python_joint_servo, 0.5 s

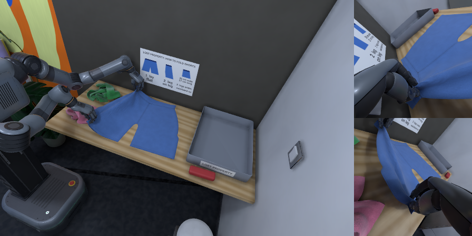R joints 83 -5 -95 100 37 -82 105, 308 283 99, -1 -1 -100, 90 44 -1, 0, tips 16 51 121, 25 67 124, 6 67 124, -14 63 121. L joints 5 41 45 80 50 -84 -38, 419 689 99, -1 -1 -100, -100 -2 1, 1, tips 17 -34 124, 24 -52 125, 6 -53 125, -13 -48 121. Torso joints 670. Base. Camera 979 -349 954, -15 71 -69, 93 33 14
right.servo_j([1.443, -0.080, -1.654, 1.752, 0.650, -1.437, 1.829])
right.gripper.move(0.000)
right.move_thumb(0.016, 0.051, 0.121)
right.move_index(0.025, 0.067, 0.124)
right.move_middle(0.006, 0.067, 0.124)
right.move_ring(-0.014, 0.063, 0.121)
left.servo_j([0.083, 0.718, 0.784, 1.395, 0.870, -1.463, -0.656])
left.gripper.move(0.001)
left.move_thumb(0.017, -0.034, 0.124)
left.move_index(0.024, -0.052, 0.125)
left.move_middle(0.006, -0.053, 0.125)
left.move_ring(-0.013, -0.048, 0.121)
torso.move(0.670)
base.move(0.000, 0.000, 0.000)

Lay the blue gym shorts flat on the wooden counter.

right.servo_j([1.536, -0.049, -1.625, 1.780, 0.740, -1.413, 1.849])
right.move_thumb(0.022, 0.080, 0.102)
right.move_index(0.024, 0.049, 0.118)
right.move_middle(0.006, 0.054, 0.120)
right.move_ring(-0.014, 0.064, 0.121)
left.servo_j([0.092, 0.728, 0.774, 1.395, 0.859, -1.474, -0.635])
left.gripper.move(0.000)
left.move_thumb(0.022, -0.075, 0.103)
left.move_index(0.022, -0.026, 0.112)
left.move_middle(0.006, -0.041, 0.118)
